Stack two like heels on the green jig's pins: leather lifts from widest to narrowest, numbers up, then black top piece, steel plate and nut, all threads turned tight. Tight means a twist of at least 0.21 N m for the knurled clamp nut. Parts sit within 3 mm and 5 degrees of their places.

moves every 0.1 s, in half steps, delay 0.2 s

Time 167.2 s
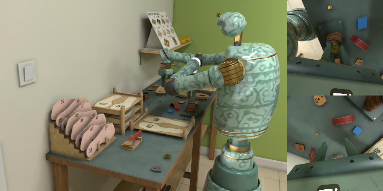C517 R540628704502600500541500409052e598589743 L578638674499600499435500576025e543601614

L501500502500500500511
hold
hold
hold
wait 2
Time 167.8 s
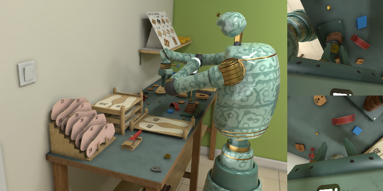C517 R540628704502600501541500409052e598589743 L578638674499600499436500577028e543602614

L502498499500492500500
L502498499500454500500
L502498499503410500500e487474500
L500500500503388500500
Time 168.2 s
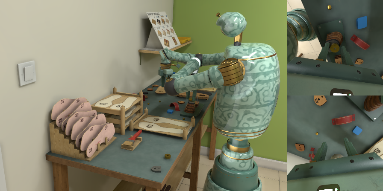C517 R540628705502600500541500409052e598589743 L578638674499600499432500574036e543601614

L502500499500384500500
L500498500500382500500e487458500
L500498500501382502500
L502498499501384502500
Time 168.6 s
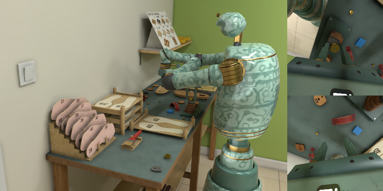C517 R540628705502600500541500409052e598589743 L578638674499600499400499504036e540594614

L502498499501384502500e491460502
L502500499503384500500
L500500500503384500500
L500498500501384502500
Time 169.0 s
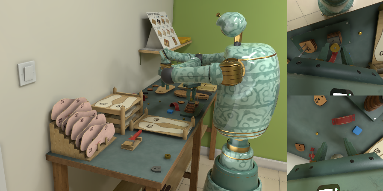C517 R540628705502600500541500409052e598589743 L578638674499600499430498428036e538586614

L503498500500384500500
L503498500500384500500e501462504
L500498500501382502500
L500498500501382502500
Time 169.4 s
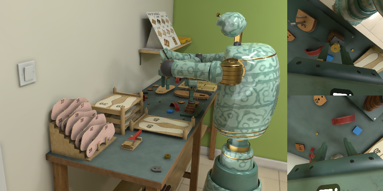C517 R540628705502600500541500409052e598589743 L578638674499600499506499400036e538576615

L502500499503384500500
L502500499503384500500
L502498499500384500500
L502498499500384500500e509464508
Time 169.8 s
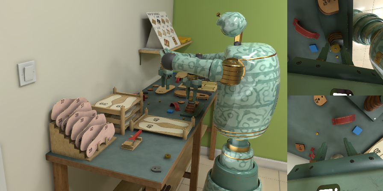C517 R540628705502600500541500409052e598588743 L578638674499600499578501438036e538568616

L500498500503384500500
L500500500503384500500
L500498500501382502500
L502498499500382500500
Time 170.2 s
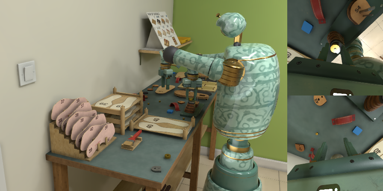C517 R540628705502600500541500409052e598589743 L578638674499600499599501517036e540560618

L502498499502384499500
L500500500503384500500
L502500499501392502500
L502498499500430500500
